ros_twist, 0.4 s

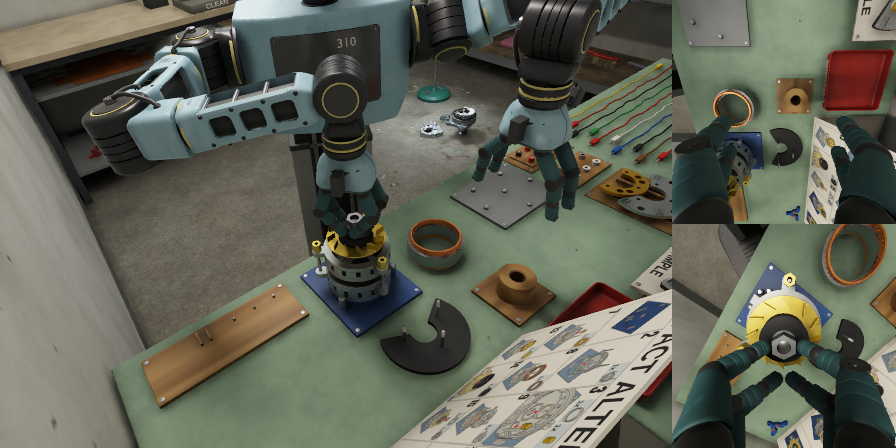R 403 -6 168, 0 0 -100, 40 91 0, 26, tips 19 -21 130, 19 21 131, -19 9 127, -19 -9 127. L 432 244 219, 0 0 -100, 87 48 0, 108, tips 19 62 131, 19 -62 132, -19 -62 132, -19 62 131. Base. Camera 917 -51 611, -76 3 -65, 11 99 -9

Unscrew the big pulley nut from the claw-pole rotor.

right_twist: {linear: {x: -0.018, y: -0.017, z: -0.001}, angular: {x: 0.00, y: 0.00, z: -1.36}}
right_gripper: {position: 0.042}
right_thumb: {thumb_x: 0.000, thumb_y: -0.007, thumb_z: 0.000}
right_index: {index_x: 0.000, index_y: 0.006, index_z: 0.000}
right_middle: {middle_x: 0.000, middle_y: 0.029, middle_z: 0.006}
right_ring: {ring_x: 0.000, ring_y: -0.029, ring_z: 0.006}
left_twist: {linear: {x: 0.000, y: 0.000, z: 0.000}, angular: {x: 0.00, y: 0.00, z: 0.00}}
left_gripper: {position: 0.109}
left_thumb: {thumb_x: 0.000, thumb_y: 0.000, thumb_z: 0.000}
left_index: {index_x: 0.000, index_y: 0.000, index_z: 0.000}
left_middle: {middle_x: 0.000, middle_y: 0.000, middle_z: 0.000}
left_ring: {ring_x: 0.000, ring_y: 0.000, ring_z: 0.000}
cmd_vel: {linear: {x: 0.000, y: 0.000}, angular: {z: 0.000}}
